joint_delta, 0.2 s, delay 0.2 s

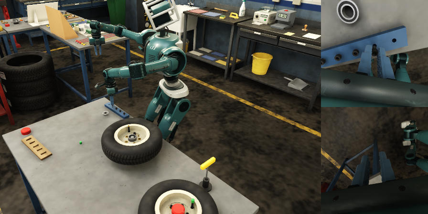R joints 94 64 -71 106 -82 110 135, 419 -322 243, 0 1 -100, -100 3 0, 20. L joints 101 30 -115 105 -86 69 -115, 430 110 53, 0 0 -100, -13 -99 0, 12. Torso joints 410. Base. Camera 680 1579 922, -32 -79 -53, -93 37 1

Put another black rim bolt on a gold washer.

R500500500501500500501500 L579632498551548550542488 B500500500
